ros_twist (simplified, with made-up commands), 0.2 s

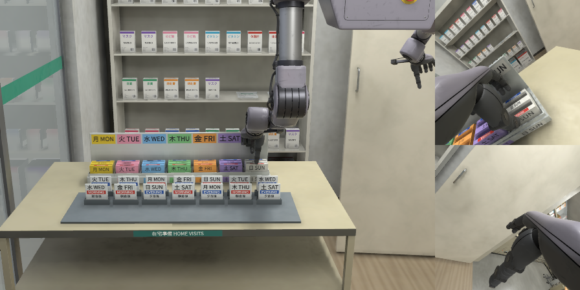R 768 -443 308, 25 -39 -89, 82 -40 41, 96, tips 15 -12 123, 26 105 124, 5 106 125, -16 106 122, -40 102 103. L 385 273 96, 19 0 -98, -98 -2 -19, 58, tips 14 -9 124, 24 -82 125, 5 -82 125, -12 -43 56, -28 -40 51. Base. Camera -1434 428 700, 95 -1 -30, -1 -100 0

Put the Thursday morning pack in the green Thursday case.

right_twist: {linear: {x: 0.000, y: 0.000, z: 0.000}, angular: {x: 0.00, y: 0.00, z: 0.00}}
right_gripper: {position: 0.096}
right_thumb: {thumb_x: 0.000, thumb_y: 0.000, thumb_z: 0.000}
right_index: {index_x: 0.000, index_y: 0.000, index_z: 0.000}
right_middle: {middle_x: 0.000, middle_y: 0.000, middle_z: 0.000}
right_ring: {ring_x: 0.000, ring_y: 0.000, ring_z: 0.000}
right_little: {little_x: 0.000, little_y: 0.000, little_z: 0.000}
left_twist: {linear: {x: -0.011, y: 0.000, z: 0.085}, angular: {x: 0.00, y: 0.00, z: 0.00}}
left_gripper: {position: 0.060}
left_thumb: {thumb_x: 0.000, thumb_y: -0.006, thumb_z: 0.000}
left_index: {index_x: 0.000, index_y: 0.000, index_z: 0.000}
left_middle: {middle_x: 0.000, middle_y: 0.000, middle_z: 0.000}
left_ring: {ring_x: -0.001, ring_y: 0.013, ring_z: 0.028}
left_little: {little_x: -0.001, little_y: 0.005, little_z: 0.020}
cmd_vel: {linear: {x: 0.000, y: 0.000}, angular: {z: 0.00}}
